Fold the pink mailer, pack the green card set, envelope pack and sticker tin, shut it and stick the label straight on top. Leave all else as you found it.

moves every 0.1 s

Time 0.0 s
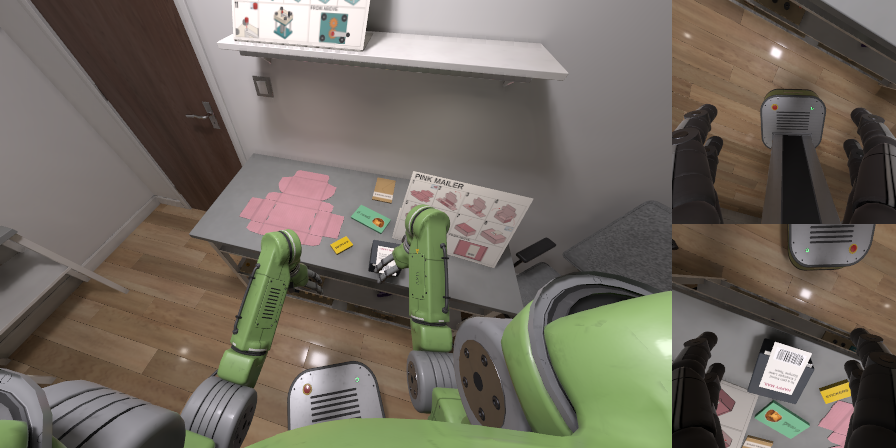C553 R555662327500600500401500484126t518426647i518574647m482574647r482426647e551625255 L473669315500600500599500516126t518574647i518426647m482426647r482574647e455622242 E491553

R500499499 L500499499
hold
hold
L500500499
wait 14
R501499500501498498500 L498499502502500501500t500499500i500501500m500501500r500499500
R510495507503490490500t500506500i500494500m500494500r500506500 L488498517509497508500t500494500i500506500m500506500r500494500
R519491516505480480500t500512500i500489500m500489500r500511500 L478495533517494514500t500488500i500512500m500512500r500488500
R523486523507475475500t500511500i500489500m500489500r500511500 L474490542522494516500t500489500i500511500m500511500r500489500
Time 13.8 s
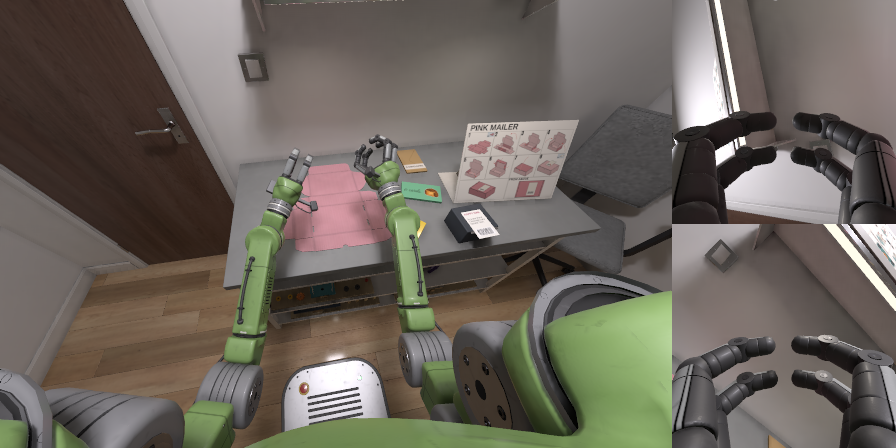C553 R528593396472469591571430498013t518485631i518515631m482515631r482486631e550631264 L481592380532467589469585542013t518515631i518485630m482485630r482515630e455631250 E491553

Re499500501 Le501500501
R500500499
hold
E503499
E517495
E533489
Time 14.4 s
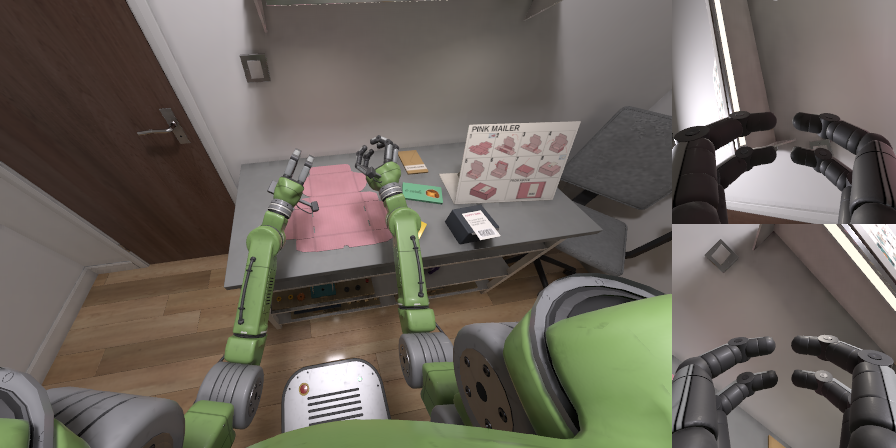C552 R531593396473469591571430497013t518485631i518515631m482515631r482486631e551631264 L483592381533467589470585543013t518515631i518485630m482485630r482515630e455631250 E492553

E540487
hold
hold
hold
hold
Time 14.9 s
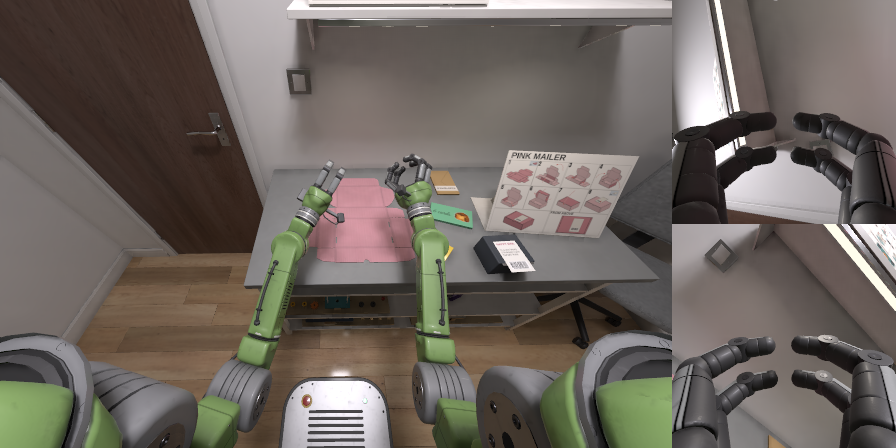C550 R553594390486469594570430488013t518485631i518515631m482515631r482486631e555632256 L504593381545467583476585546013t518515631i518485630m482485630r482515630e458632256 E500550

hold
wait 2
R513511509497501487500 L493510510500499510500
R526522520494503473500 L485521522500498520500
R534531524491503467500 L481529527499499524500
R534533522489502468500 L481531526497499522500
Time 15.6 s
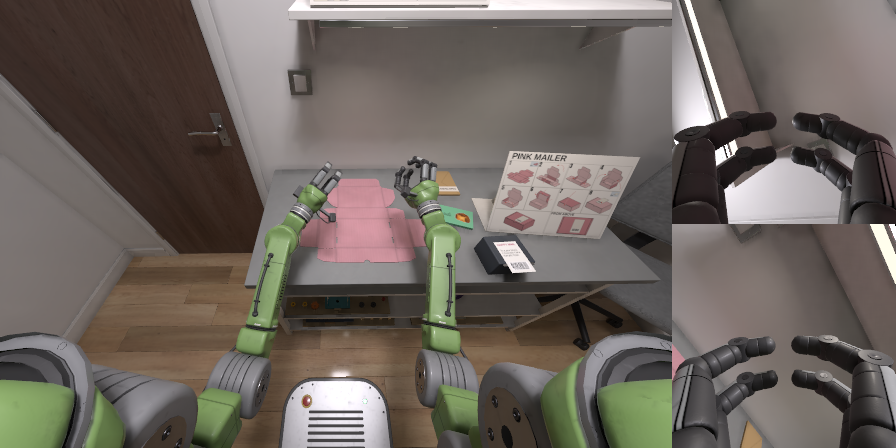C550 R562602397481481596546412491013t518485631i518515631m482515631r482486631e558631263 L500601389550478584457578546013t518515631i518485630m482485630r482515630e458630261 E500550

R533535518488501468500 L481532523495500521500
R531534514488500468500 L481532520494500521500
R526534512487499468500 L480533518492500521500
R522531511487497468500 L481534517491500520500
R516527511487495469500 L482534516490500520500
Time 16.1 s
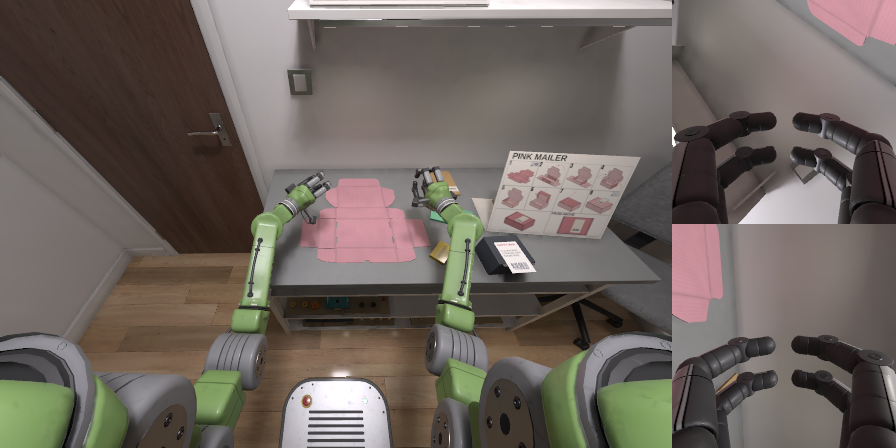C550 R576621405478513597490401511013t518485631i518515631m482515631r482486631e564627273 L490619400553506585432562538013t518515631i518485630m482485630r482515630e455626270 E500550

R511523510488493469500 L483534516488500521500
R506520508489492469500 L485531514487501521500
R502517506489490469500 L488528511487501521500
R500515505489489469500 L493525508486500521500
R500513504490488470500 L496521506485498520500
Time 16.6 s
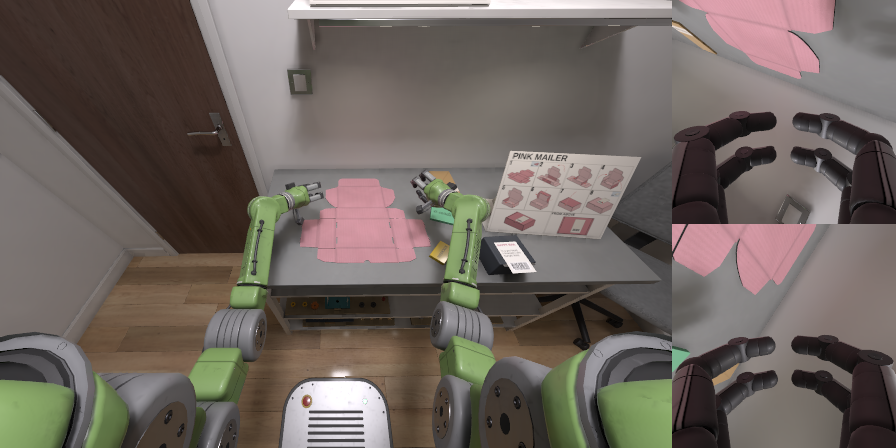C550 R580632409479544588438425522013t518485631i518515631m482515631r482486631e568621283 L483636406545543578413540528013t518515631i518485630m482485630r482515630e455619280 E500550

R500512503490487470500 L496517505485496520500
R501511502490486470500 L496513504486494520500
R502511502489486471500 L495508504487491519500
R504512502489486472500 L494506505488489519500
R506513503488486472500e499493513 L493506509489489518500e516471526
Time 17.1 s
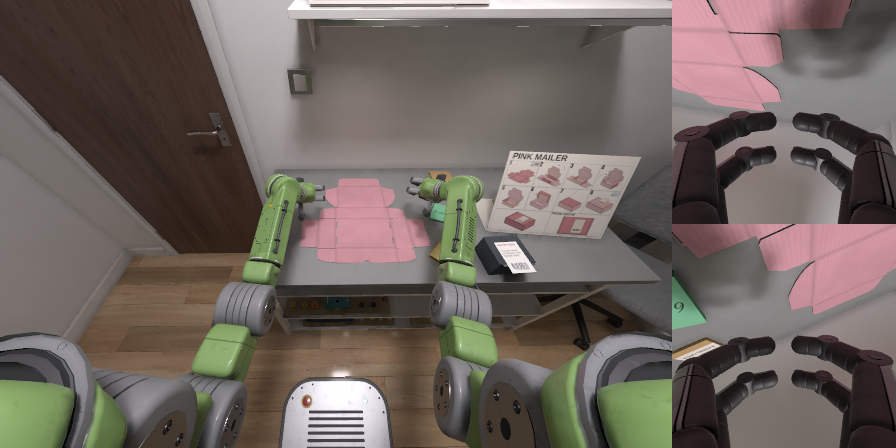C550 R581640411488567573405471512013t518485631i518515631m482515631r482486631e568615292 L480644409517571568401514510013t518515631i518485630m482485630r482515630e460610290 E500550

R507518503486487473500 L493512511489490515500
R506531504486491481500 L496524507490494509500
R503542503487495490500 L498533502491498504500
R501533500492498497500 L499525498
R500511499497500499500 L499508498498500500500
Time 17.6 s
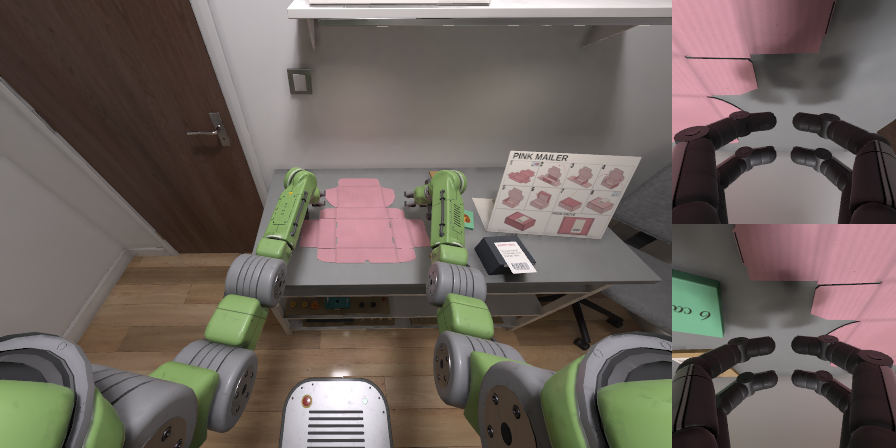C550 R584656412499583556400500499013t518485631i518515631m482515631r482486631e567611300 L478655411500583556400499500013t518515631i518485630m482485630r482515630e465602299 E500550

hold
hold
hold
hold
R499499500
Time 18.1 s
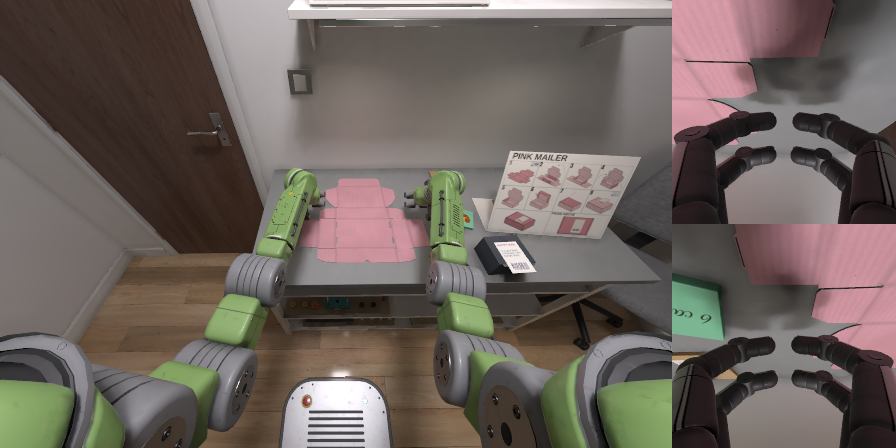C550 R584656412500583556400500500013t518485631i518515631m482515631r482486631e567611301 L478656412500583556400499500013t518515631i518485630m482485630r482515630e465602300 E500550

R499499500
hold
hold
hold
R499499499
R498507499498499500500 L499508498498500500500
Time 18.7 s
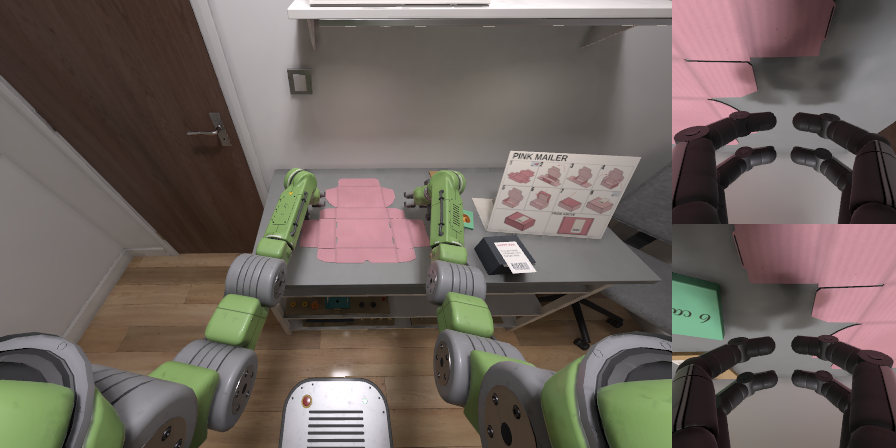C550 R584656412500583556400500500013t518485631i518515631m482515631r482486631e567611301 L478656412500583556400500500013t518515631i518485630m482485630r482515630e465602300 E500550

R496522498494499500500 L497523497494499500500
R495531498492499500500 L495531496492499500500
R496529498493500500500e500489513 L495529496493500500500e499507511
R497520497496500500500e500492508 L497521496496500499500
R498513496 L499514496
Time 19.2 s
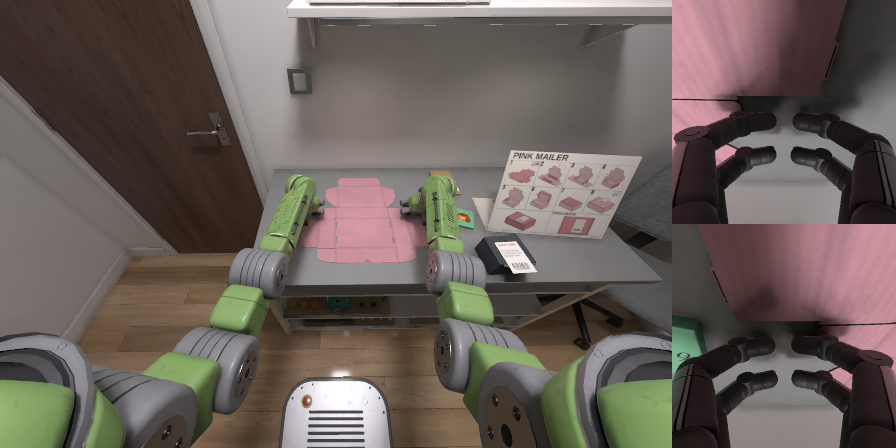C550 R583668411499588547400500499013t518485631i518515631m482515631r482486631e567607305 L476668410500588547400500499013t518515631i518485630m482485630r482515630e465604304 E500550

R499507497 L499507496
R500505497
R500505497
hold
Rt500499501
R498504496 L500502497i500500501
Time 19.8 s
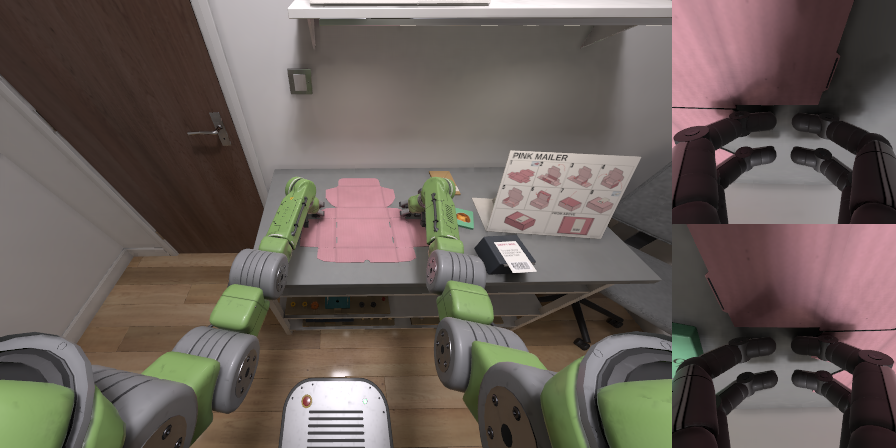C550 R583669412499588548400500499012t518486630i518514630m482515631r482486631e567607306 L476669410500588547400500499013t518514630i518485630m482485630r482515630e465604305 E500550

R496502495t500499502 L500500495
R492501492499500500500i500501502 L498499492t500501501
R489501489498500500500i500502502 L495500489499500501500t500501501
R485502486497500500500 L490500486497500500500
R482502484495500500500 L484501484495500500500t500501501
